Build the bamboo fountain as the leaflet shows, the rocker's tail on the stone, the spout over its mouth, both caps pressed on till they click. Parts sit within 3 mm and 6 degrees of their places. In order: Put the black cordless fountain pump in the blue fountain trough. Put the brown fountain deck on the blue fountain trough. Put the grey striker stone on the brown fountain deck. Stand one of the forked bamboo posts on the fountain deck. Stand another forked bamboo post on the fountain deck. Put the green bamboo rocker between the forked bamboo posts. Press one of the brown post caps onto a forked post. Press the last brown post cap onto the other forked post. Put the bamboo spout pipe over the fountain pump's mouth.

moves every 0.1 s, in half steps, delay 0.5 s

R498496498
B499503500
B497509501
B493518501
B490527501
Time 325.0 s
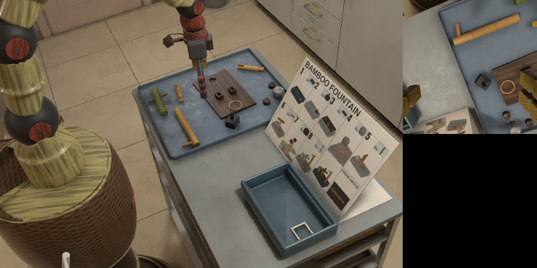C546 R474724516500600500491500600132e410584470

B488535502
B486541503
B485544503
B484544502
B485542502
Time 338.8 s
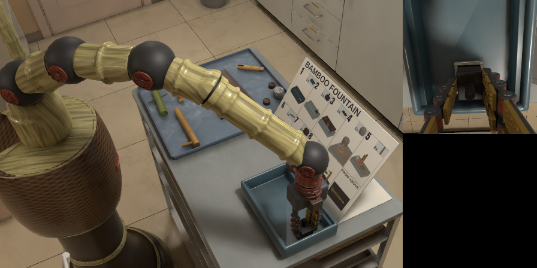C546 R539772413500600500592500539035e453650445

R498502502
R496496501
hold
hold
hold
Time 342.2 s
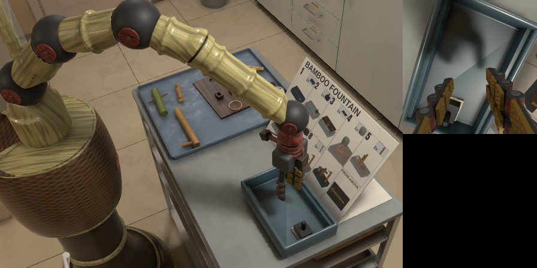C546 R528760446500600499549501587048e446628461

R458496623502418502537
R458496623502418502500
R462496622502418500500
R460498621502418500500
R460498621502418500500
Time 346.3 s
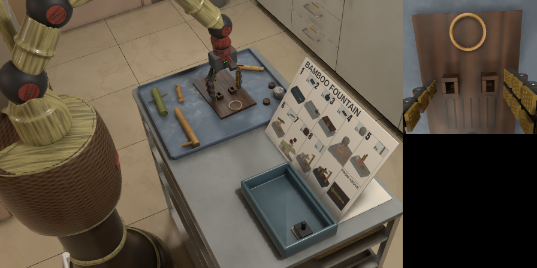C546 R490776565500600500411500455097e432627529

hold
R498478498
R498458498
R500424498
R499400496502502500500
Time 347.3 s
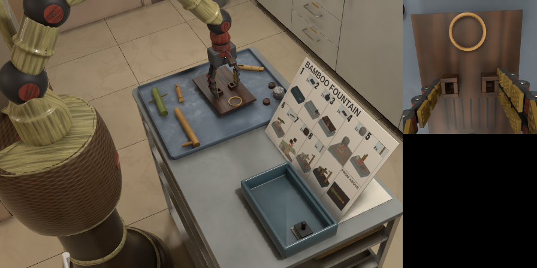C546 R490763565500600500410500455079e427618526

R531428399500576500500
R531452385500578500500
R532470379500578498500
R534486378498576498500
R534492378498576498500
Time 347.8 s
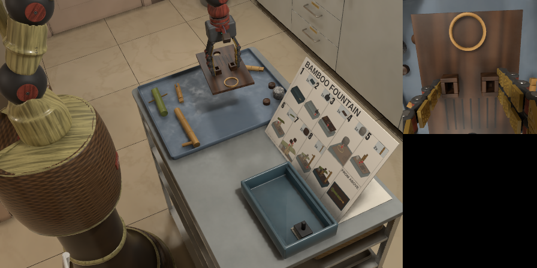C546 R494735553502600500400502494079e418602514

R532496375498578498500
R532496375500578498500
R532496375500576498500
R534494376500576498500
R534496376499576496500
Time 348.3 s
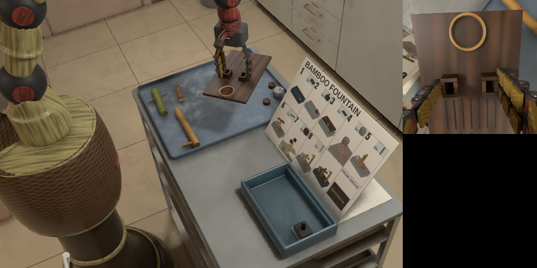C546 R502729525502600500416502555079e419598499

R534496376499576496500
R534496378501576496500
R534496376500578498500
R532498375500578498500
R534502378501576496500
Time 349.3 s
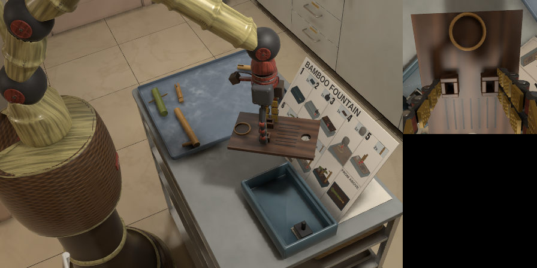C546 R521729461503600498543500590079e430606471

R501588492499526496500
R498564502498512498500
R495544503
R497520504
hold
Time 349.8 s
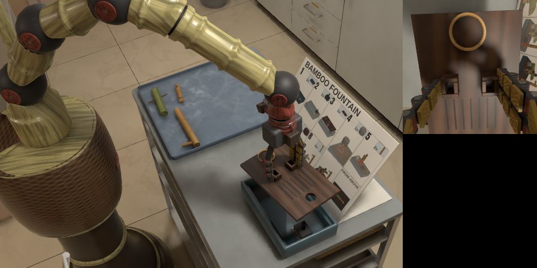C546 R528749437504600498590498544079e440621460

hold
hold
hold
R498496502
R497496504
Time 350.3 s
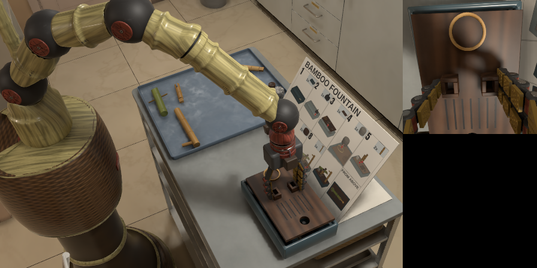C546 R529760437504600497592497539079e444627459

R497496506
hold
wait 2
R498496502
R498500502500498498500
R497504504
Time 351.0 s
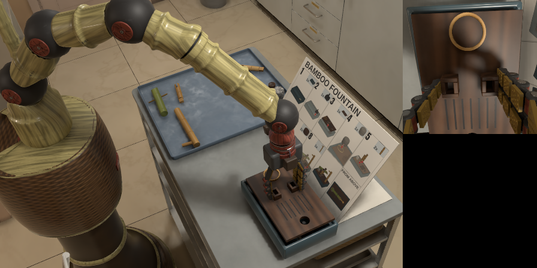C546 R529760438504600497592497539079e444627459

R497506504
R495504503
R492500503
R491498505500500500500
R493500503502500502500
R496504501501500504500
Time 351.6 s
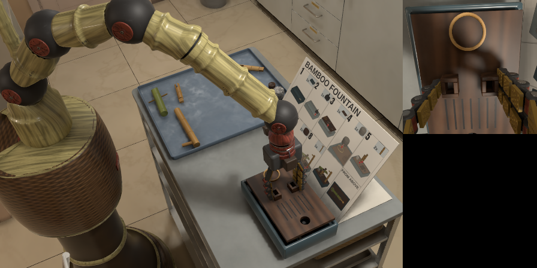C546 R529762438505600498592496540079e444628459

R498508502501500504500
R500506502501500504500
R500504502
R500504502500500502500
R500504502
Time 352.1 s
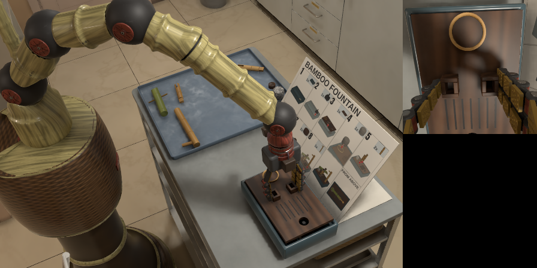C546 R528763438504600498592497540079e445629459

R500502502
R498500502
hold
hold
R498498502500500502512
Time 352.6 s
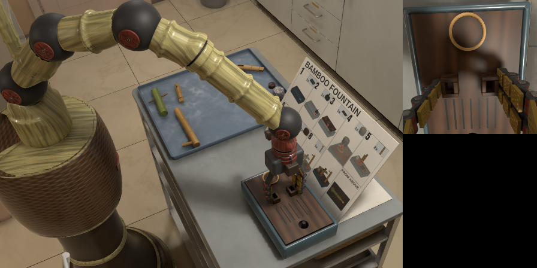C546 R528766438500600499592500540079e447632458

hold
hold
hold
R498496502
hold
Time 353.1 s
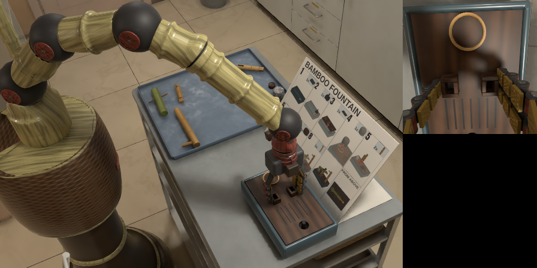C546 R528767438501600500592500540079e447633458

hold
hold
hold
hold
R498476502
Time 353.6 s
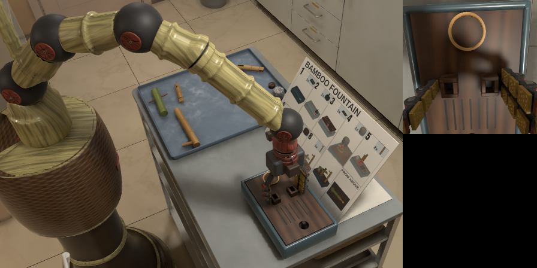C546 R529767438500600500592500540091e447633458

R498452502
R497420504
R497398510500498500500
R502380527500490500500
R503380549500480500500
R507398578500470500500
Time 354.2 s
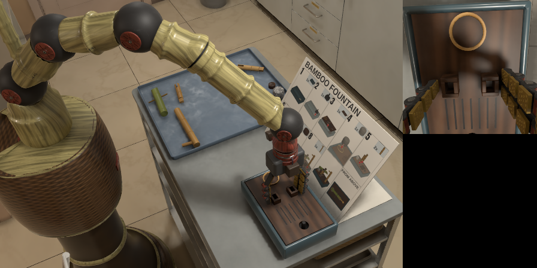C546 R529763438500600499592500540091e446630458

R507422602500462502463
R508454623502458502500
R511474631502458502500
R511492633502458502500
R511496633500458500500
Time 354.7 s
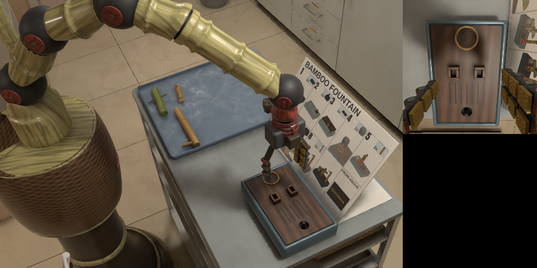C546 R529735447502600499586499552091e438615465

R509498633502458500500
R507496632502458498500
R509496631502458498500
R509496631502458500500
R511498631502458500500
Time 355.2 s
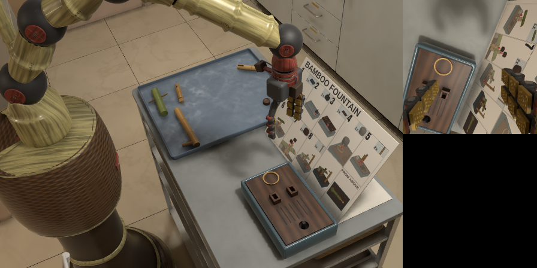C546 R532729477500600499563501578087e438612481

R511496629502458500500
R509498629502458498500
R508502626502460498500
R510516625502460498500
R509538617502458500500
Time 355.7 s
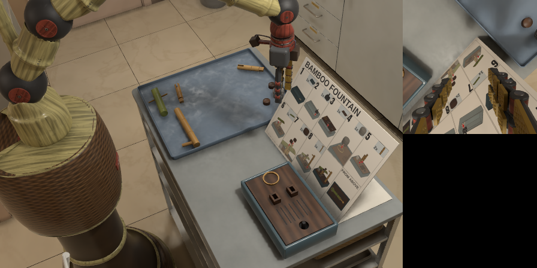C546 R535729516500600499525501597054e440617498

R506572594502458500500
R504598567502460500500
R501610535504468499500
R498604514504476499500
R498580498502488498500
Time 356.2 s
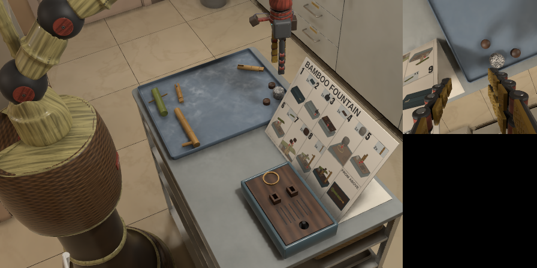C546 R538732547500600499491501600054e444629515

R497554495500496498500
R497524493
R497506495
R499496496502500498500
hold
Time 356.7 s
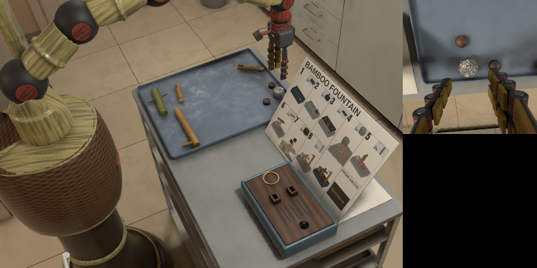C546 R539758561499600500462500593054e450647522

hold
hold
hold
R497494495
R497494493
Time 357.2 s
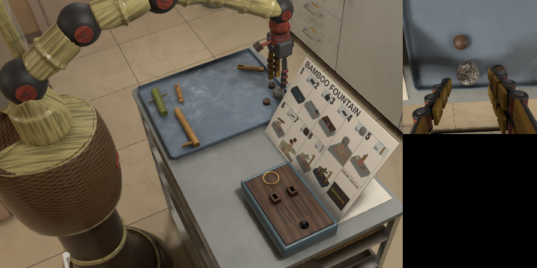C546 R539763561500600501461499592054e451648522

R497494493
hold
hold
R496504497
R496516497
R497532495498498500500
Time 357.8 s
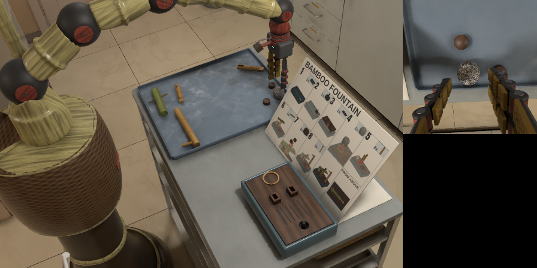C546 R539763560500600501461499592054e451648522

R499540496
R496542497
R498534498500500498478
R496526497
R496518497
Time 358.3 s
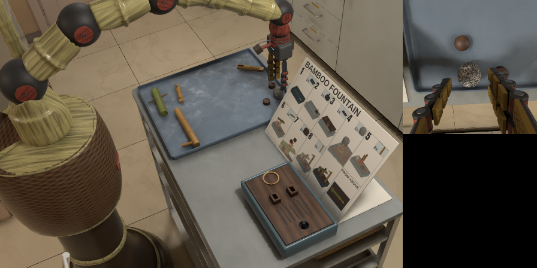C546 R539766560500600500461500592054e451651522

hold
hold
hold
R496496497
hold
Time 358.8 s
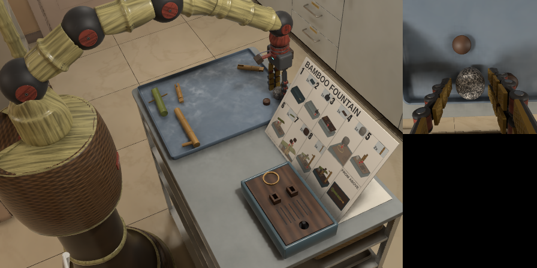C546 R539776560500600499461501592047e453657523

hold
R496478497
R496456497
R499422496
R497398492502502500500
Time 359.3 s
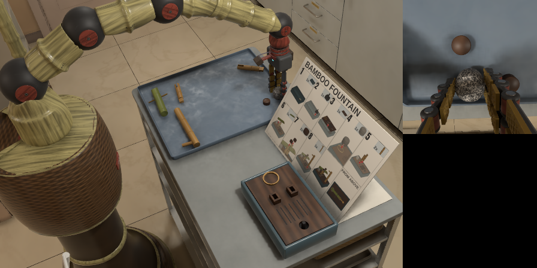C546 R539777560500600499461501592040e453657523

R497380479502506500500
R493378463500510502500
R487390437500516502500
R482408415500522502500
R480434392500526502500
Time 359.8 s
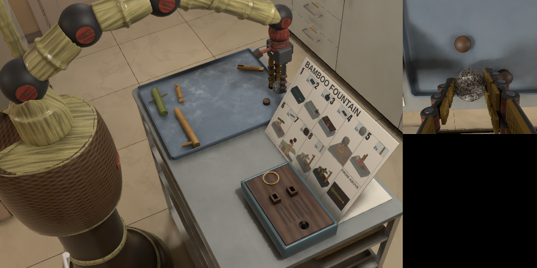C546 R539760559501600500461500592040e450647522

R480458378500524502500
R476480371500524502500
R476490371498524500500
R474494373498524500500
R474496373498524502500
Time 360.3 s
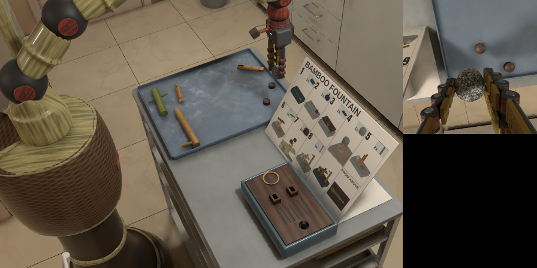C546 R536738542501600501476500597040e443626511

R475494371500524502500
R476496371500524500500
R476496371500524500500
R475498371498524502500
R474498373498524502500
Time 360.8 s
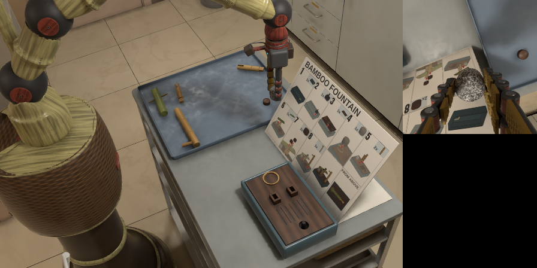C546 R530736508500600501498499600040e438615494

R476506377498524500500
R478534390498524500500
R481566408498522500500
R486586441500516500500
R496586473498510500500
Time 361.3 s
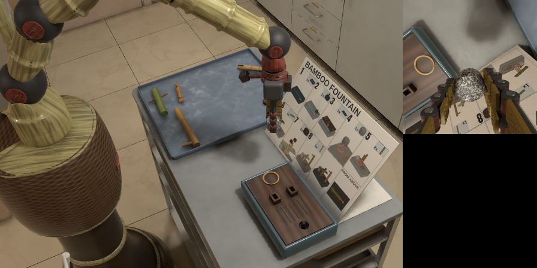C546 R524737471500600501522499598040e435611478

R497568495498506500500
R495546503
R495520505
R495504503
hold
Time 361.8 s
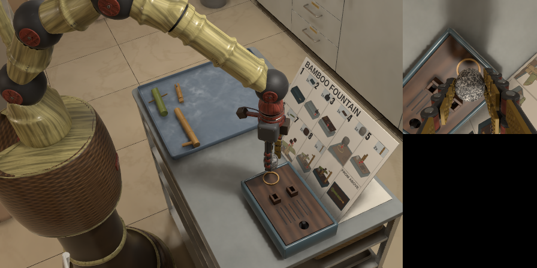C546 R521756454499600501537499593040e439619467

hold
hold
hold
R500496502
R499496504
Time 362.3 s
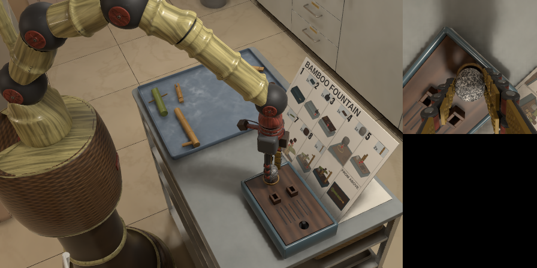C546 R521760454500600501537499593040e441623467

hold
hold
Re512500500
hold
R496498501
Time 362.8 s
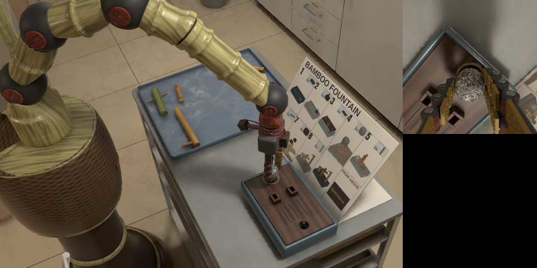C546 R521761455500600501537499593040e442623467

R496502501
R496504501498498500500
R496506501
R496506501
R498506502
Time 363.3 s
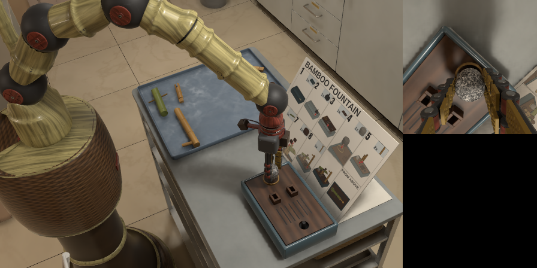C546 R521761455500600501537499593040e442623467

R498506500
R498506502
R498504502
hold
hold
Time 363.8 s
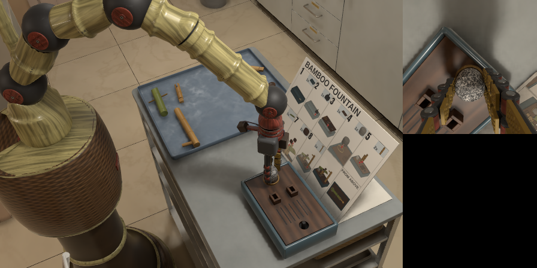C546 R521763455500600500536500593040e443624467

R498498500500500500513
hold
R498496500
hold
hold
hold
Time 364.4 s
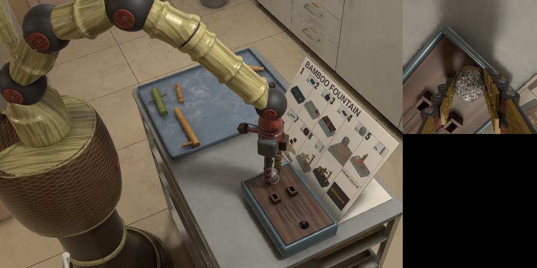C546 R521765455500600500536500593040e443625467

hold
hold
hold
R498480502
R497460508
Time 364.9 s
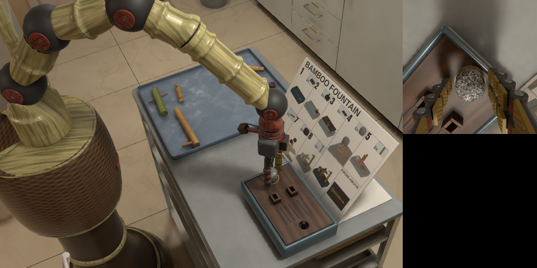C546 R521765455500600500536500593054e443625467

R498442530
R493442560
R494460594
R495484617500498500500
R493498628500498500500
R496498627500498498484
R494496626
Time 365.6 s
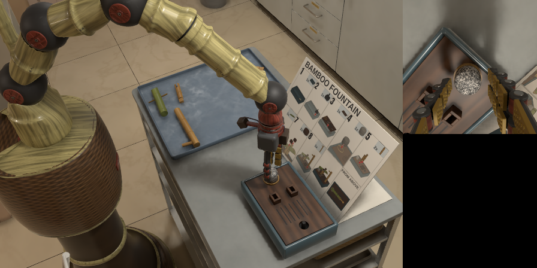C546 R521757459500600500536500593053e440618471

R492496624502498498500
R492496624
R494496624500498498500
R494496624
R494496622502498498500
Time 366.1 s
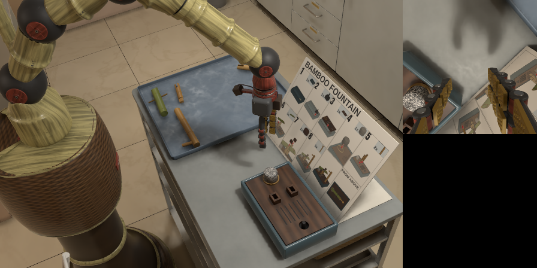C546 R520754490501600499535501594053e438616488

R494498622502498498500
R494496622502498498500
R494496622502498498500
R494498622
R494498622502496498500
